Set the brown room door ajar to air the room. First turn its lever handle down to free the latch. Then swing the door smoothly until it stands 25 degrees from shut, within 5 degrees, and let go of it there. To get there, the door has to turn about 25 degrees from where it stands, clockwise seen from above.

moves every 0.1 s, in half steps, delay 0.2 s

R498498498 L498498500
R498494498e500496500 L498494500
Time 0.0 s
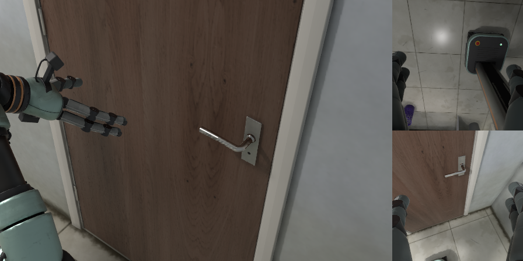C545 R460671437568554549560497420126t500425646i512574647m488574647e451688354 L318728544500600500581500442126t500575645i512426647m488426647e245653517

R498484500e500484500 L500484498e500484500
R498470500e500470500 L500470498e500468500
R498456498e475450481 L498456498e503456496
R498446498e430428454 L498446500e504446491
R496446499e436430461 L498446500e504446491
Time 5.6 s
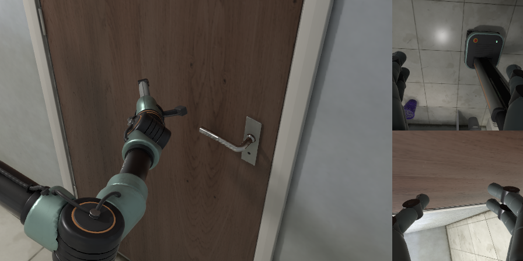C545 R480729497498540592523589461072t500455646i512544647m488544647e464683369 L319698544500600500581500442126t500575645i512426647m488426647e245623517

R521534478520530504500t500497500i500503500m500503500
R523528476520530504500t500500499i500501500m500501500
R527522475520532504500
R528518471520532502500t500501500i500499500m500499500
R528516469518532501500t500501500
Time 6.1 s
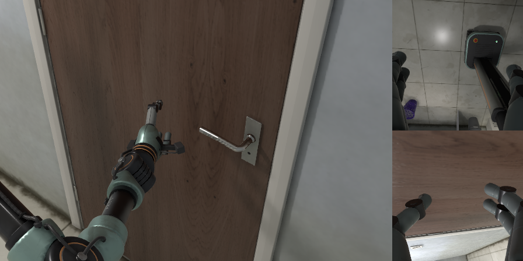C545 R487738492524522595510596475070t500456645i512543647m488543647e454700364 L318698544500600500581500442126t500575645i512426647m488426647e245623517

R528514469518534501500t500502500
R530512471518534501500t500508499i500494499m500494499
R528510471516532501500t500502500i500499500m500499500
R528508471516534501500t500509499i500493499m500493499
R526508470516534503500t500500501i500498500m500498500
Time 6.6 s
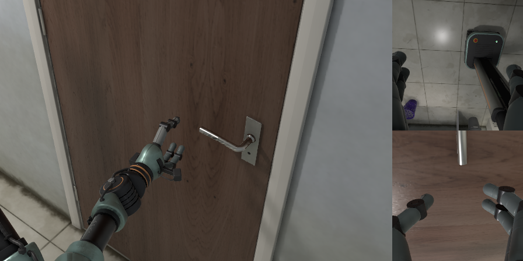C545 R496741484551507586503599489061t500461645i512539646m488539646e441715362 L318698544500600500581500442126t500575645i512426647m488426647e245623517

R521506474512528502500t500503500i500497500m500497500
R518504479508522502500t500499501
R513504486506516501500
R505502493504508501500t500499500
hold
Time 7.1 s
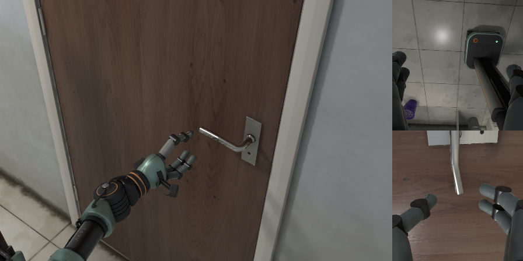C545 R503743478570501571500600499056t500463646i512536646m488536646e432725365 L318698544500600500581500442126t500575645i512426647m488426647e245623517

hold
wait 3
R496494497
hold
hold
hold
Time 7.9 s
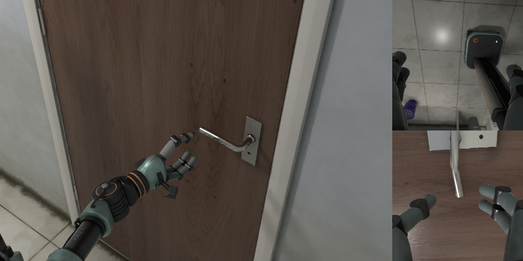C545 R503743478571500571499600500056t500463645i512536646m488536646e431725365 L318698544500600500581500442126t500575645i512426647m488426647e245623517

R509498508t500505500i500495500m500495500
R521498518
R535496529t500505500i500495500m500495500
R544498537t500503500i500498500m500498500
R547498542t500510498i500493499m500493499
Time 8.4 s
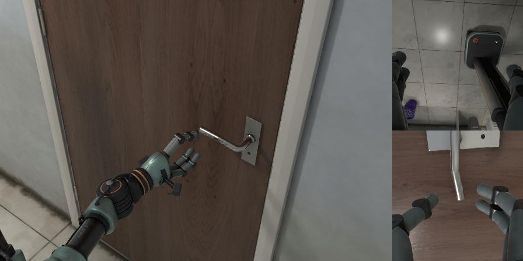C545 R507743482571500571500600500047t500467646i512532646m488532646e432729370 L318698544500600500581500442126t500575645i512426647m488426647e245623517

R545498541t500503500i500498500m500498500
R538496534t500510498i500492499m500492499
R530496526t500503501i500496501m500496501
R517498516
R511500508t500503500i500497500m500497500
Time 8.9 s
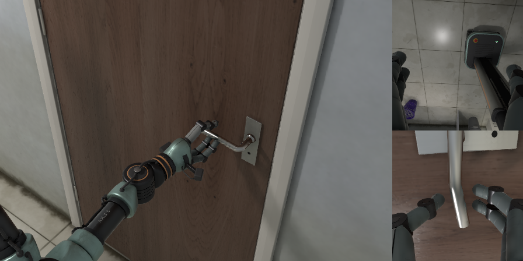C545 R518743492571500571500600500031t500477644i512525646m488525646e434736384 L318698544500600500581500442126t500575645i512426647m488426647e245623517

R506502503t500513496i500490497m500490497
R500508498t500504500i500495500m500495500
R498510498t500502501i500497501m500497501
R498510498t500500502i500498501m500498501
R498508498t500502501i500496500m500496500
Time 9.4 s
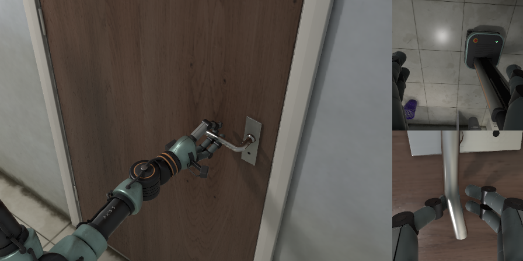C545 R520744494571501571500600500019t500483644i512519646m488518646e434737387 L318698544500600500581500442126t500575645i512426647m488426647e245623517

R498506498t500503499i500497499m500497499
Rt500510496i500492497m500492497
Rt500502500i500499500m500499500
Rt500507498i500496499m500496499
Rt500510496i500493498m500493498
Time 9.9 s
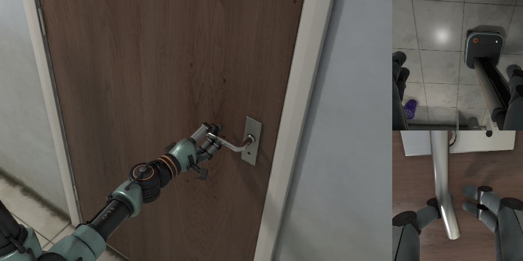C545 R520746494571500571499600500007t500488644i512512645m488512645e433737388 L318698544500600500581500442126t500575645i512426647m488426647e245623517

R500500498500500498500t500508496i500495498m500495498
R500502498497500495500t500508496i500495498m500495498
R498506498495500493500t500504498i500498499m500498499
R499510496492500486500t500505499i500497500m500497500
R501514494487500481500t500503499i500498500m500498500
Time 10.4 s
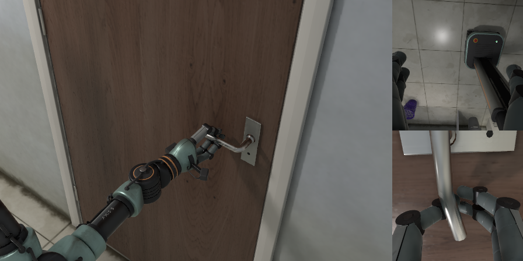C545 R520747494571500571503600498000t500495641i512507643m488507643e433738388 L318698544500600500581500442126t500575645i512426647m488426647e245623517

R501516494485500481500t500503500
R503514494487500481500t500490504i500506503m500506503
R503514493487500481500t500489505
R503514493486500479500t500489504
R505514493486500479500t500494502
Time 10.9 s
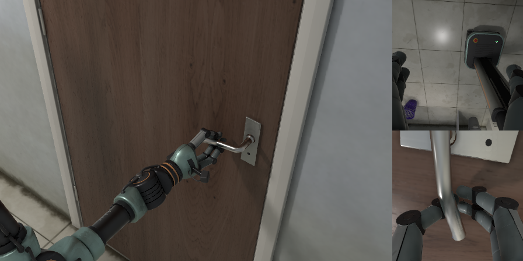C545 R521751493570496571520597486005t500487645i512510645m488510645e431739390 L318698544500600500581500442126t500575645i512426647m488426647e245623517

R505514493487500481500t500498501
R505514493487500481500t500502500
R507514493485500481500t500504499
R508514491485500481500t500506498
R508512491485500481500t500507498
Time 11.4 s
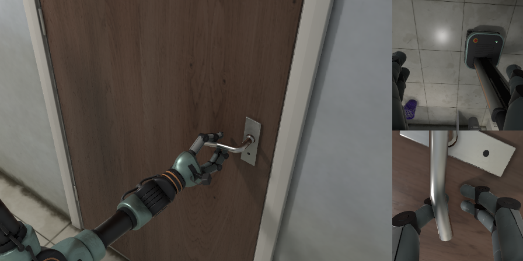C545 R523754492569492572537589474014t500480648i512511646m488511646e431740392 L318698544500600500581500442126t500575645i512426647m488426647e245623517

R508512489487500481500t500507497
R508512489487500481500t500507497
R508510489491500486500t500507498
R506506491494500491500
R500502490497502495500t500506499
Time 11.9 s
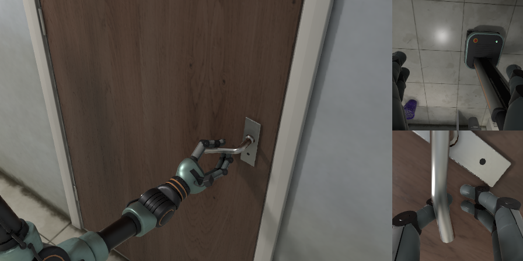C545 R525757490568489573551578464009t500485645i512511646m488511646e432740393 L318698544500600500581500442126t500575645i512426647m488426647e245623517

R494500489
R487500481500504500500
R481500472502506500500
R472498464504506503500t500503499
R463494460507508507500
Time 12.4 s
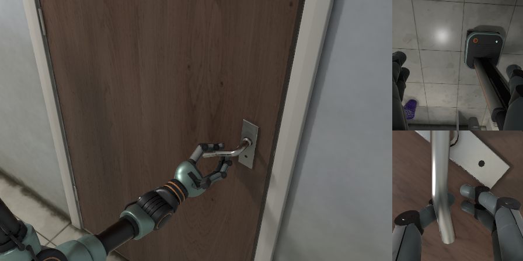C545 R523758487570489571551577462006t500488645i512511646m488511646e430740390 L318698545500600500581500442126t500575645i512426647m488426647e245623517

R451490458513510515500
R445486457519512520500
R443482458522512525500t500502499
R442478462526510525500
R444478465526510525500
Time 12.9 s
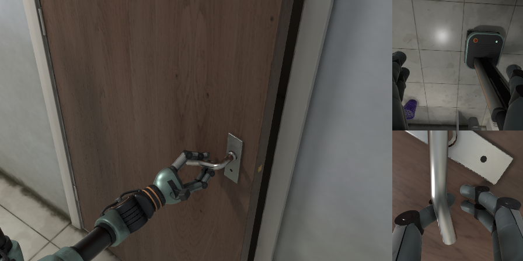C545 R510755477577492563536588467006t500488645i512511646m488511646e422737377 L318698544500600500581500442126t500575645i512426647m488426647e245623517

R446480465524512523500t500501499
R446480463522512521500
R446482463519510516500
R446486463516510511500t500500501
R448490463513512509500
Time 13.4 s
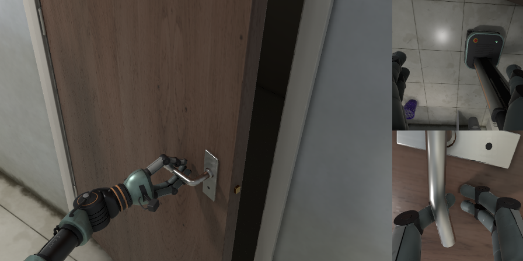C545 R496750467585497553514598484006t500488645i512511646m488511646e413734367 L318698544500600500581500442126t500575645i512426647m488426647e245623517

R448492465509512506500
R448492465506510503500
R449494468504510501500t500500499
R451496470504510501500
R456496473506510501500
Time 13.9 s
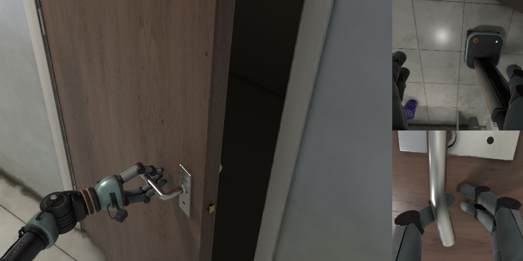C545 R482748458590498544507599490007t500487646i512511646m488511646e397732362 L318698544500600500581500442126t500575645i512426647m488426647e245623517

R462494476506508501500
R467496481504506503500
R472498484504506503500
R478496488504504501500
R483496491504502501500
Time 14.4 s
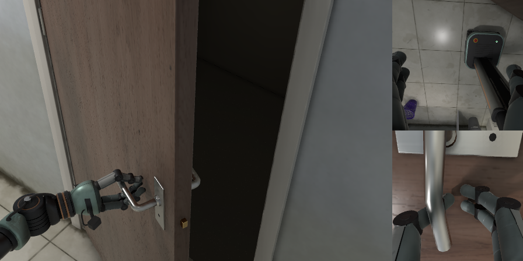C545 R472747452593499537504600493007t500487645i512511646m488511646e380731363 L318698544500600500581500442126t500575645i512426647m488426647e245623517

R491496494506502503500
R494496497
hold
R498498498502500500500
hold
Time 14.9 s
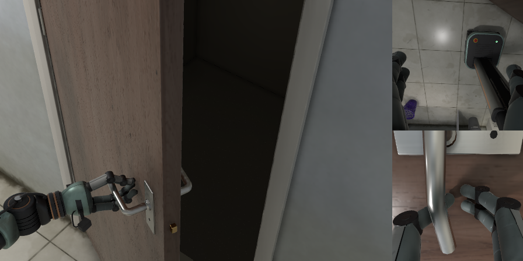C545 R469747451594500535502600496007t500487645i512511646m488512646e374729364 L318698544500600500581500442126t500575645i512426647m488426647e245623517

hold
hold
R502500500
R500496500t500491500i500510500m500509500
R498490498502500500500t500482500i500518500m500518500
R496486497t500476500i500524500m500524500
